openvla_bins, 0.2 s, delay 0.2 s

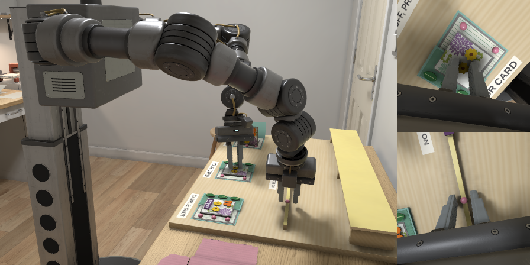R 225 162 916, 9 80 60, 96 8 -26, 24. L 113 100 1131, 3 100 5, -99 4 -14, 18. Base. Camera 474, 0 -95 -30

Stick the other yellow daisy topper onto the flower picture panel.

128 128 128 128 128 128 0 128 128 128 128 128 128 77 128 128 128
